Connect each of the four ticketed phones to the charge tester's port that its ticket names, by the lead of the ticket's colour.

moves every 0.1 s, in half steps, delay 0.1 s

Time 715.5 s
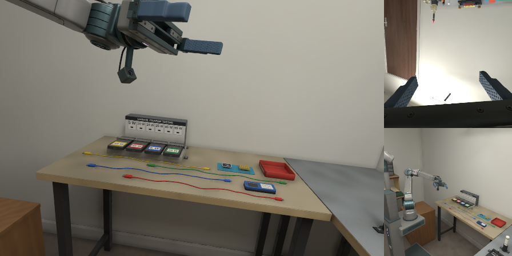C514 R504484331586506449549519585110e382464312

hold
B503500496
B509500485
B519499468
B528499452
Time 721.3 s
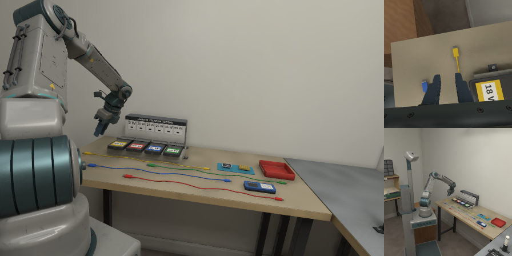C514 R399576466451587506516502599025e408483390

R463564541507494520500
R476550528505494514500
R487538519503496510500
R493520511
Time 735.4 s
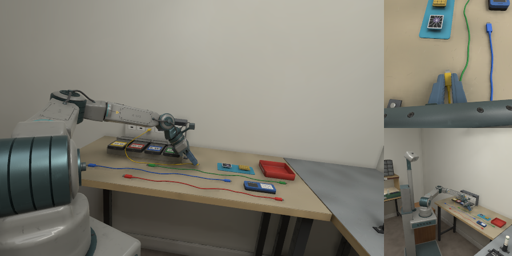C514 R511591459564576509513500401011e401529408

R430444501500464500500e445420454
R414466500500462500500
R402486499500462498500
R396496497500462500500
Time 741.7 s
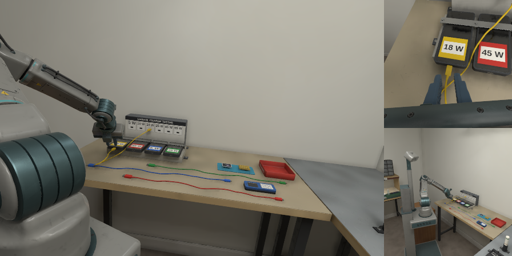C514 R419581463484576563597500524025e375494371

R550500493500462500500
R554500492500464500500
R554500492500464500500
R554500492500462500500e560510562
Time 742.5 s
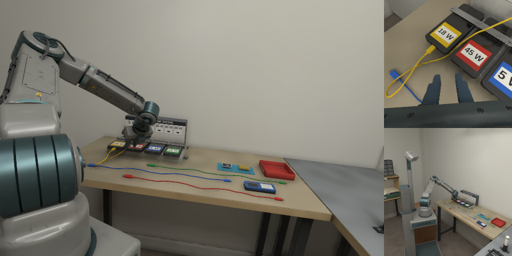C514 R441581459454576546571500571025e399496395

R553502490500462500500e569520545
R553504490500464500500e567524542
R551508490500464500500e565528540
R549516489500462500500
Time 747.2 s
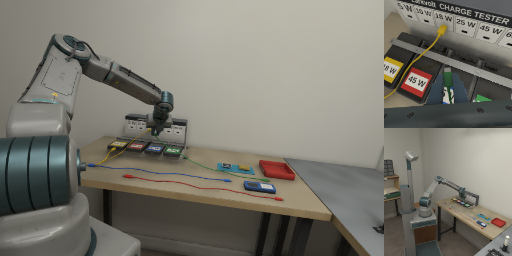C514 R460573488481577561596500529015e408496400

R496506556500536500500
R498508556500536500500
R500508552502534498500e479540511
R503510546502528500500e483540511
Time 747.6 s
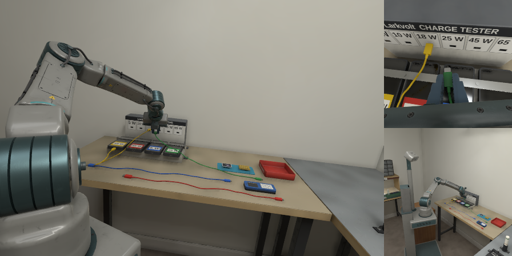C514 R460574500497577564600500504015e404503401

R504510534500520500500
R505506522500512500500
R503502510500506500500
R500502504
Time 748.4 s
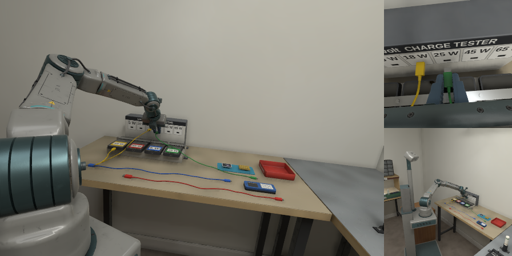C514 R460576507506577564600500490015e404508404

R503496510
R503496508
R502498504
hold
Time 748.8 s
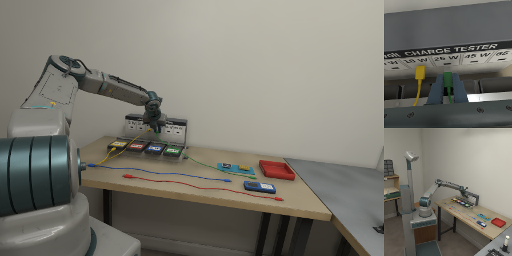C514 R461575509506577564600500490015e405509404

R500500500
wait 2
R500500504
R501500508
R501500510
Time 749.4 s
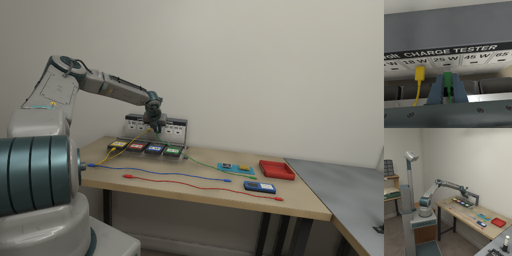C514 R461576509506577564600500490015e405509405

R501498510
R501500510
R501500510
R501500512
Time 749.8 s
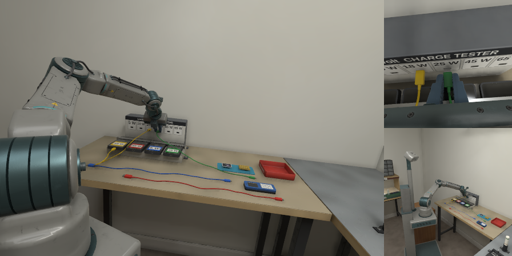C514 R461575511506577564600500490015e406510406

R501500514
R503500514
R503500516
R503500516
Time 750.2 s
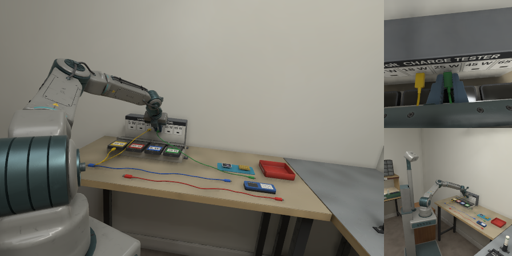C514 R461575513506577563600500490015e408511406

R501500518
hold
hold
R500502506
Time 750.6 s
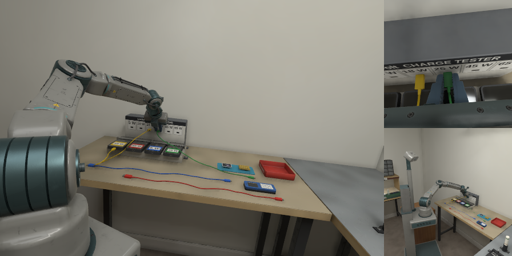C514 R461575513506578562599500490015e408511407

R500502496
R500502494
hold
hold
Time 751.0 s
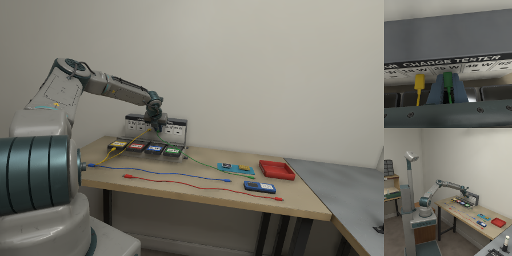C514 R461575513506576565600500490015e407510406

R500500500500500500500
hold
hold
hold
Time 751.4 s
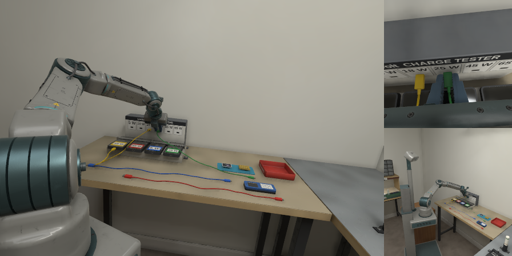C514 R461575513506576565600500490015e407510406

R500500498500500500510
hold
R500498498
R499492488498494500500
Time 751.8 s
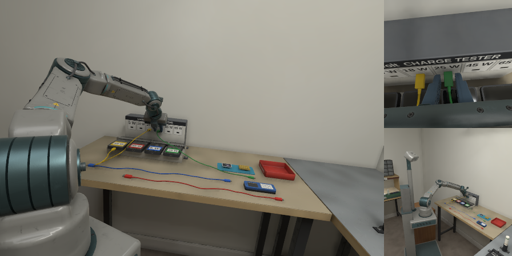C514 R461575512506576565600500490025e407510406

R494486472498484500500
R489480455500474500500
R480478443500466500500
R470484440500462500500e496456474
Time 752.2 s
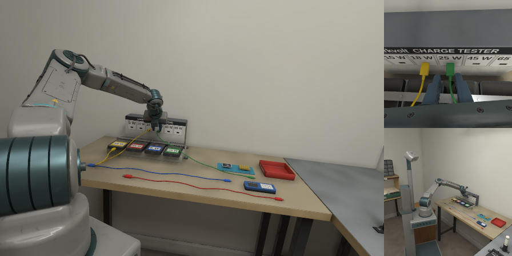C514 R459572504496576564600500507025e407501402

R460496441500462500500
R452508443500462500500
R450510443500462500500
R448512441498462500500e491478483
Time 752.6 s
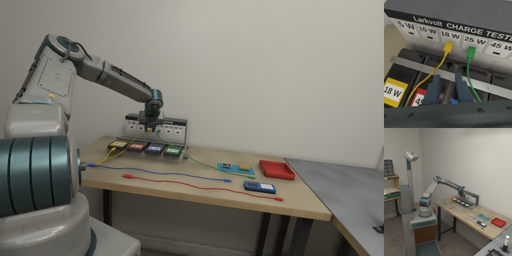C514 R450572492478576561594500534025e406494397

R446514442498462500500e489484485
R448514443500462500500e493484486
R450514443500462500500e495484486
R448514441498460500500e493486486
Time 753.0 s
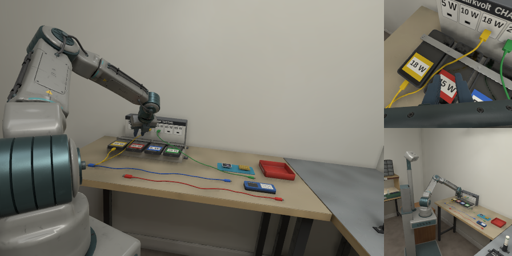C514 R439575480463576553581500558025e404491394

R448514441498460500500e493488486
R450512441500462500500e493488486
R450512439500462500500e491490487
R450514439500462500500e489492489
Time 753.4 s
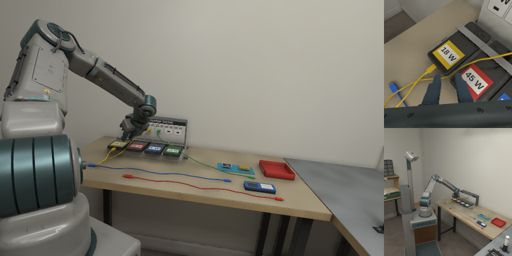C514 R428578467450577540562500579025e403488391

R450516441500462500500e489494489
R452518441500462500500e489496491
R452520441498462498500e487502493
R456526445498462498500e486506497
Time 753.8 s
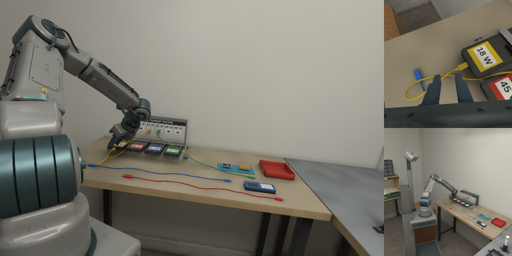C514 R418582455441577525538499592025e400487389

R458534447500462500500e486512503
R465536454500466500500e488516507
R471532462500470500500e488518507
R478526469500476500500
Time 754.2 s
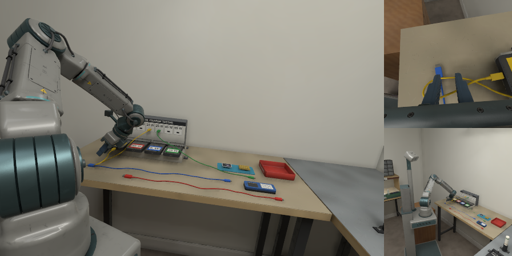C514 R410589445437577510514499599025e397490390

R484520477500482500500
R491512489
hold
hold
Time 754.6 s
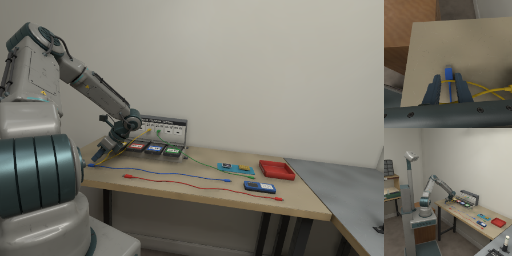C514 R408591442437577504506499600025e397492390

hold
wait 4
R488516503498498500500
R476534504
R478538503498498500500
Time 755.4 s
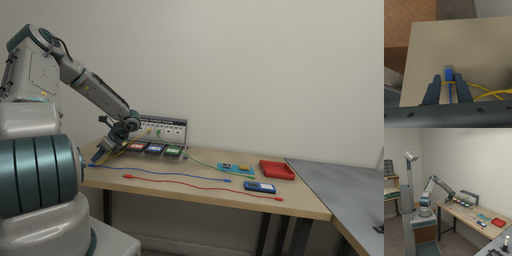C514 R406595442436577503505500600025e396494391

R488526501
R498514500
hold
hold
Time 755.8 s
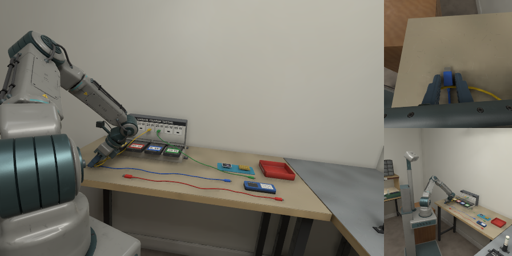C514 R404599442436577503505501600025e395496393

R500498500500500500490
R500498500500500500490
R500500500500500500477
hold
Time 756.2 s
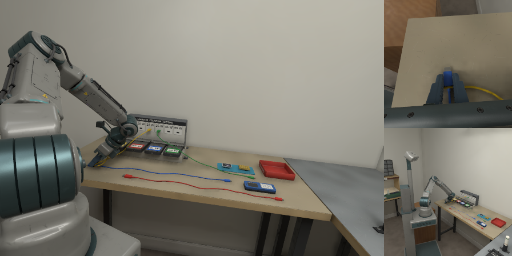C514 R404598442436577503505501600015e395496393

hold
hold
R500484506500508500500e495492492
R503466514500518502500e495480482
R506450524502528500500
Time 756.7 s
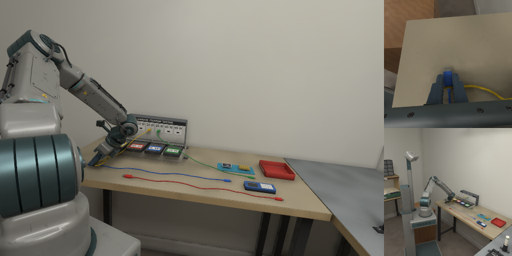C514 R404595444436577506511501599015e395494391

R506442530500536500500
R509440538500538500500
R511446541500538500500
R513454547500538500500e494478476
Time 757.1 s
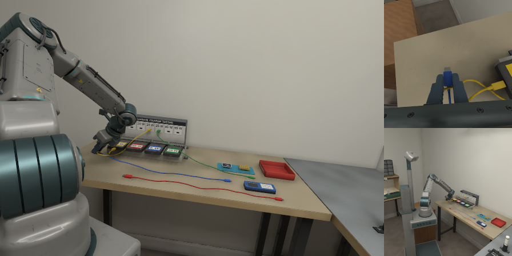C514 R406584451441577523537500593015e395486384

R513460551500540500500e491486481
R514466555502540500500e491492485
R516470557502538500500e493494488
R518476559500538500500e492502495
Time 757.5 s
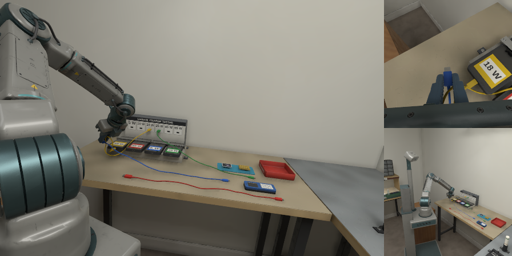C514 R409576462449577539561500579015e393484381

R518482561500540500500e490506499
R518488561502540500500e488512501
R518490561502538500500e486516503
R516496561500538500500e484522507
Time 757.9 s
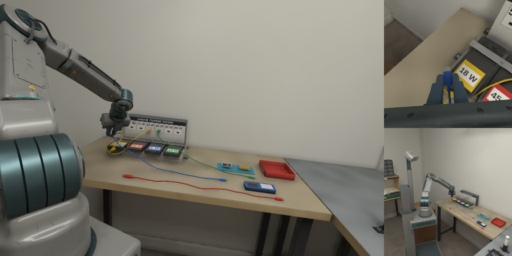C514 R413573475462577552581500559015e391486381

R516498563500540500500e485524511
R518500563500540500500e485528513
R518502563502540500500e485532515
R518504561502538500500e485536517
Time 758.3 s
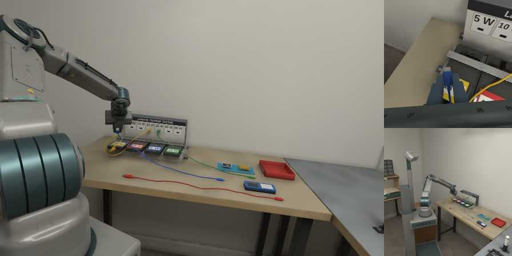C514 R416573489478577560594500534015e388492384

R518502561500538500500e487540521
R520504563500540500500e490546525
R518506563500540500500e490552527
R516510557500534500500e492554527
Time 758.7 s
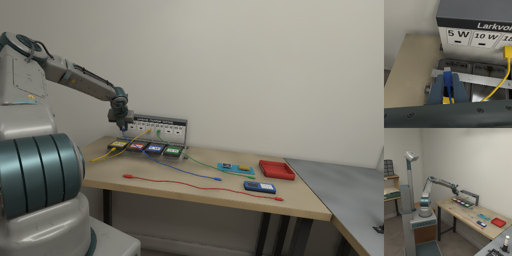C514 R420574502496577564600500506015e386501389

R511510547502528500500
R508510536502520500500
R506508524500512500500
R505504512500506500500
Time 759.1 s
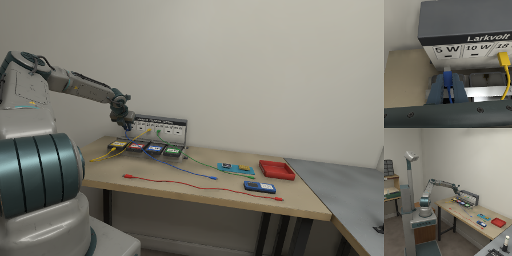C514 R421576510506577564600499491015e385510393

hold
hold
hold
R500494504
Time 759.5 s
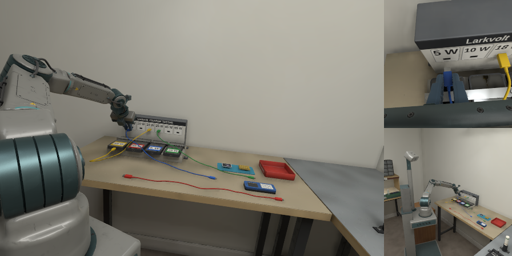C514 R422576510507576564599499490015e385511394

R501490510
R501490512
R501494508
R500496504
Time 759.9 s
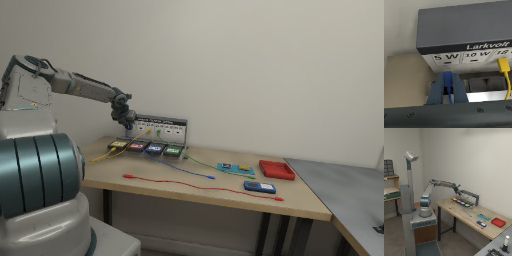C514 R422575512507576564599499490015e387511395

hold
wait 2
R502500502
R504502506
R505502508
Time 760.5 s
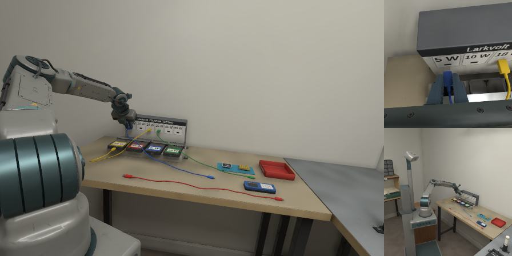C514 R422575513507576564599499490015e387511395

R503500508
R501500508
R501500510
R501500510
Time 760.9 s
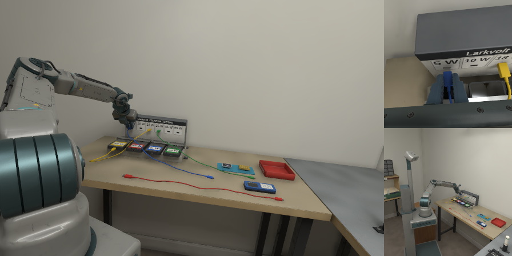C514 R422575515507577564599499490015e388512397

R503500514
R503500516
R503500518
R503500520
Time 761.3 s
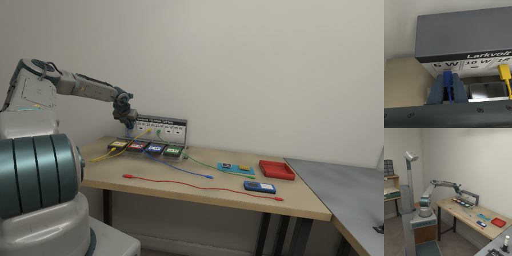C514 R422575515507578563599499490015e389513398

R504500524
hold
hold
R503500516
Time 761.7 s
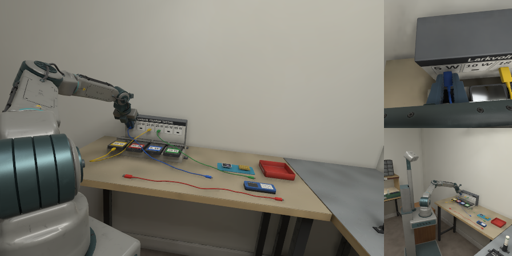C514 R422575517507578563599499490015e390514399

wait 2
R502500506
R500500496
hold
R502500496
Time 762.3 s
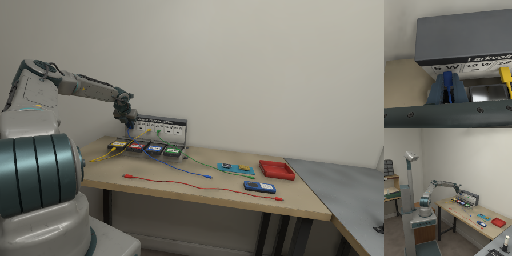C514 R422575516507576564599499490015e389513398

Re496506498
hold
hold
R500498498500500500500
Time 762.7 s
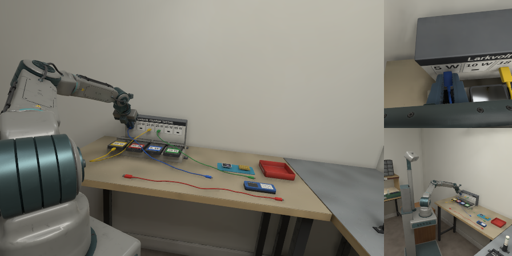C514 R422575516507576564599500490015e389514398

hold
hold
hold
R500498500
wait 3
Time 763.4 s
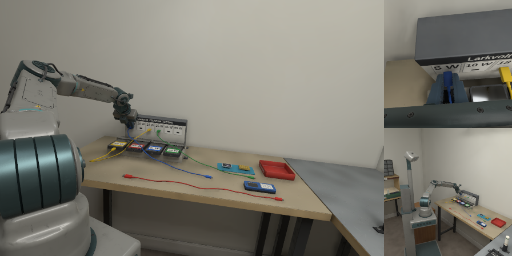C514 R422575516507576564599499490015e389514398

R500498498500500500510
hold
hold
R501496490500506500500
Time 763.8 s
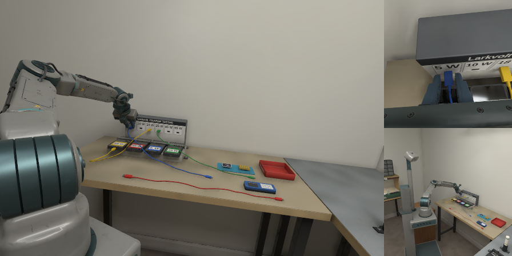C514 R422575516507576564599499490025e389514397

R502488474498512500500
R505480456498522500500
R512478443500532500500
R528486438500538500500
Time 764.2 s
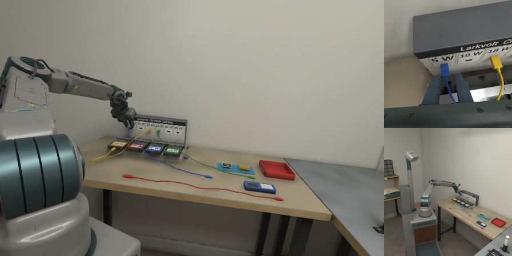C514 R424571508516577562597500475025e382512391

R546496441498538500500e464514474
R565506448498538500500e475524488
R571512449500538500496e482524493
R573512449500538500500e486526497
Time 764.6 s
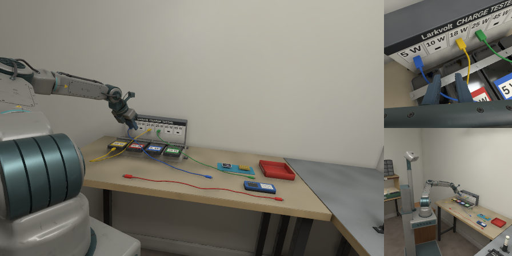C514 R435572497532577555586500450023e376515387

R571512449498538500500e490530503
R571512449498538500500e492530505
R569512447500538500500e494530506
R569512447500538500500
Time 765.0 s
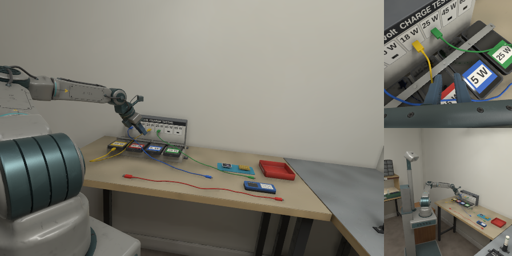C514 R450574486546577544570500428021e374520388

R569510447498538500500
R569512447498540500500
R569512447500540500500e509532517
R569512447500538500500e511536519
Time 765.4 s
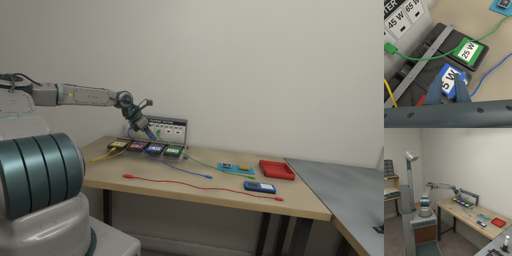C514 R464577475556577530547500412021e376526391

R569512447498538500500
R568512445498538500500
R567510447500538500500
R566510445500538500500e528522526
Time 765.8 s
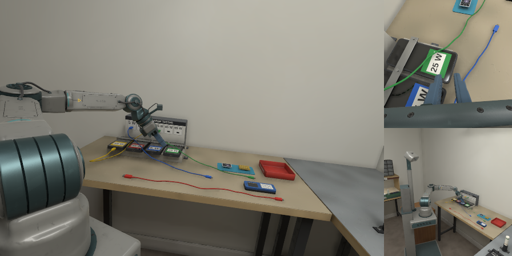C514 R479579464562578513521500402021e380531395

R564512446500538500500e530528528
R565512448500538500500e534528530
R565510448500538502500e538520529
R561508450500534502500
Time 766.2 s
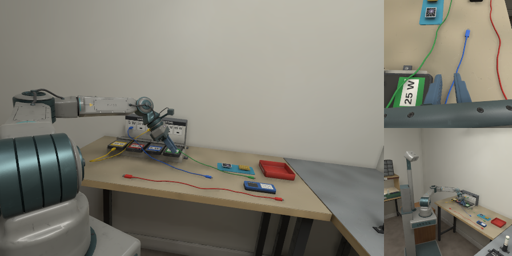C514 R492581453563578496493500400021e387536401

R553506456500530500500
R540504465498524500500
R528504476498518500500
R517502485500510500500
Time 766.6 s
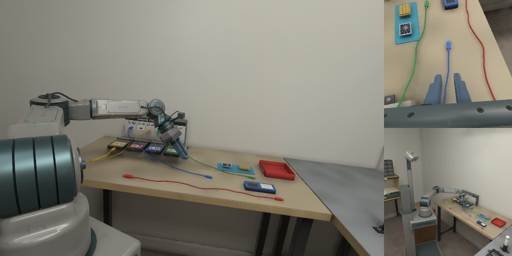C514 R501582445560578484475500403021e393538406

R508500493
hold
R500500500500500500500
R500500500
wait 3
R502500498
hold
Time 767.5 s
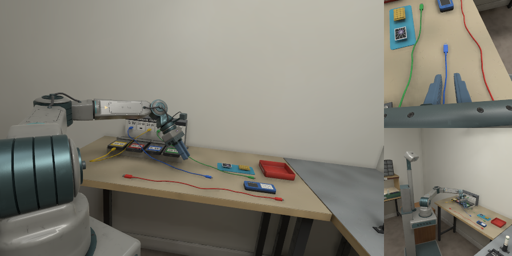C514 R502582445560578483474500404021e394538406

hold
hold
R516506497500502500500
R536514492e525514514
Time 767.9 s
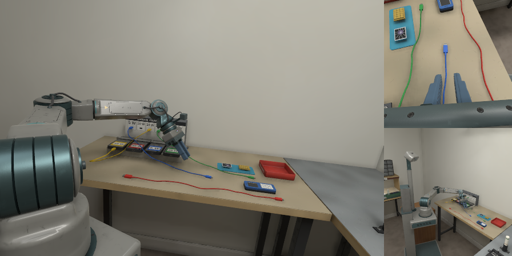C514 R503583444560578483473500404021e395538406

R557524486500504498500
R567528485500504498500
R565528486500504498500
R557524486500504498500
